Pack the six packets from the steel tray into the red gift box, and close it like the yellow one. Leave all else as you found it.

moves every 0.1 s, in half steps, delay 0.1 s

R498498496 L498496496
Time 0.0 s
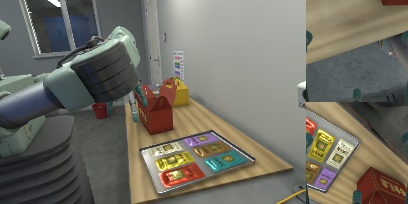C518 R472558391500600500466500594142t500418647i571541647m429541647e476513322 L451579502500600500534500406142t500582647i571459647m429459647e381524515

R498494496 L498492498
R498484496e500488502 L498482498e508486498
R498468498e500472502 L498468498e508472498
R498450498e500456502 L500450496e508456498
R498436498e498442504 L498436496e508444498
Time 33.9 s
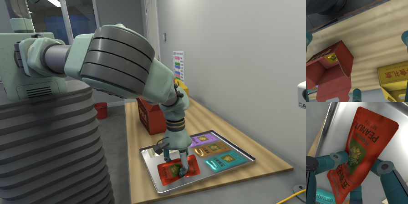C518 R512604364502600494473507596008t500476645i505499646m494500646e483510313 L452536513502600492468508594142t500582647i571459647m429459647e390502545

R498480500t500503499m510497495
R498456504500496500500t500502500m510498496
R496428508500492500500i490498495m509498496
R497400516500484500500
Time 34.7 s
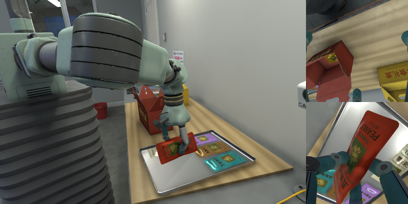C518 R512582368503600494462506592007t500477645i505499647m494500647e480506309 L452536513502600492468508594142t500582647i571459647m429459647e390502545

R495424514500486502500
R496452508
R496472504
R496486502500498500500
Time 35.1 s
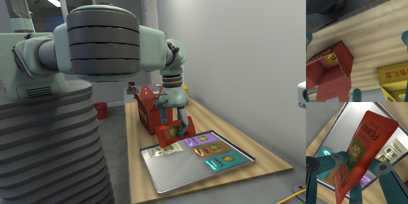C518 R511571370502600495456506589007t500477645i505499647m494500647e480503309 L452536513502600492468508594142t500582647i571459647m429459647e390502545

hold
hold
hold
hold
R498498500
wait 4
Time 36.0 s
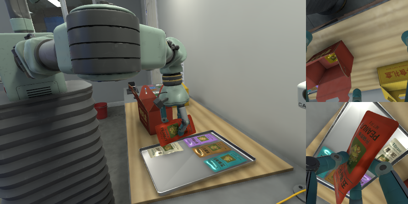C518 R511570370502600495455506589007t500477645i505499647m494500647e480503309 L452536513502600492468508594142t500582647i571459647m429459647e390502545

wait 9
R496486506500496500500
R495472514500490500500e509484512
R492446529500478500500
R488422541500468500500
R485402555500460502500 L496498500
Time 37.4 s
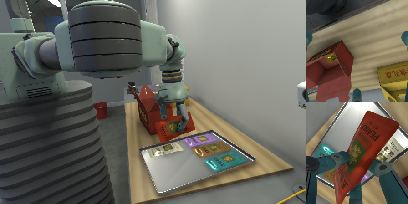C518 R511567372502600495451505587007t500477645i505499647m494500647e481502310 L452536513502600492468508594142t500582647i571459647m429459647e390502545

R482392565500454502500
R478398577500452502500
R477410587500450502500
R473428600502450502500e545444584
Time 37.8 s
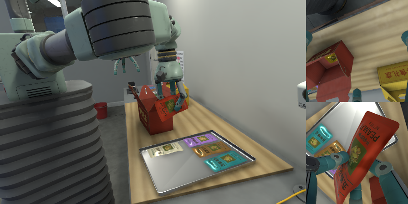C518 R509551381503600496432505573007t500477645i505499647m493500647e486495317 L452536513502600492468508594142t500582647i571459647m429459647e390502545

R470446610502450502500e545446596
R467466620502450502500
R465480628502448502500
R463490632502448504500
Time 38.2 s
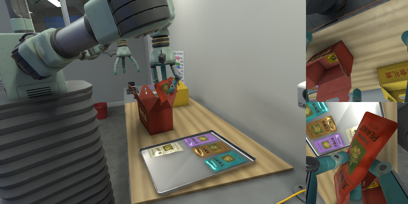C518 R505542398503600497414504551007t500477645i505499647m493500647e493486330 L452536513502600492468508594142t500582647i571459647m429459647e390502545

R463496634502448502500
R461498634502450502500
R461498634502450502500
R461498634502450502500
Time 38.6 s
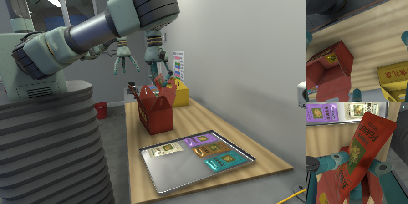C518 R500541420502600498403502525007t500477645i505499647m493500647e500482350 L452536513502600492468508594142t500582647i571459647m429459647e390502545

R463500634502450502500
R463512632502450502500
R465528626502450502500
R468562608502456502500
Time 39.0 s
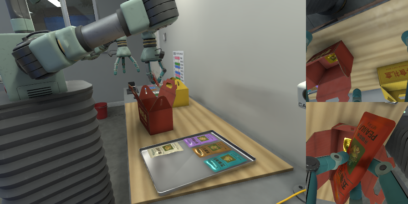C518 R495541442501600499400501497007t500477645i505499647m493500647e502481372 L452536513502600492468508594142t500582647i571459647m429459647e390502545

R473592588502462502500
R479618561502470502500
R484632539502476502500
R491640521
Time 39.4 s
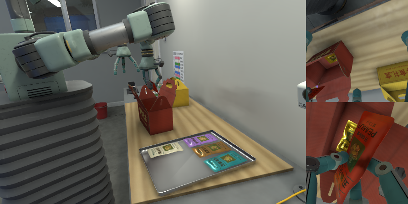C518 R490554458500600499403499474007t500477645i505499647m493500647e502488388 L452536514503600492468509594142t500582647i571459647m429459647e390502545

R492642508502492500500
R496642502
R496638500
R498622498
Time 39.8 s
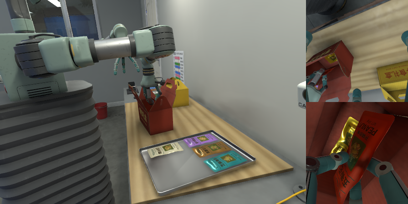C518 R489577461499600500405499468007t500477645i505499647m493500647e503503393 L452536513503600492468509594142t500582647i571459647m429459647e390502545

R498600498
R498572498
R498550496
R498528498
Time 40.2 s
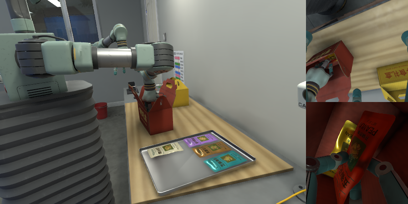C518 R489595461499600500405499468007t500477645i505499647m493500647e502514395 L452536513503600492468509594142t500582647i571459647m429459647e390502545

Re496508508
hold
hold
hold
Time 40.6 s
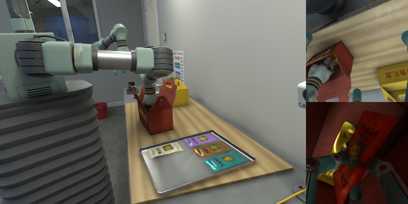C518 R489599461499600500405499468007t500477645i505499647m493500647e502517395 L452536513503600492468509594142t500582647i571459647m429459647e390502545

hold
hold
R500498496
R500498494
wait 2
